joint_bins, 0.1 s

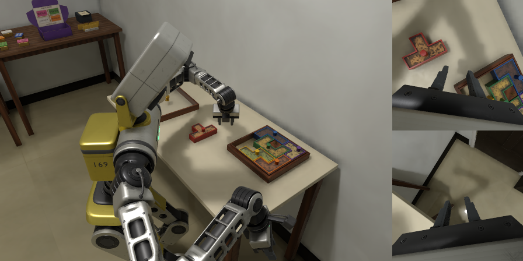R joints 61 75 -53 124 -111 89 56, 430 -330 148, 40 -8 -91, -20 -98 0, 33. L joints 84 61 -84 123 -109 110 142, 381 314 115, 9 40 -91, 99 -13 4, 44. Torso joints 339. Base. Camera 208 -778 917, 3 79 -61, 100 -4 -1

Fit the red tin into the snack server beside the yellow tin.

130 127 129 127 130 130 127 76 133 137 124 135 139 130 147 101 125 128 128 128
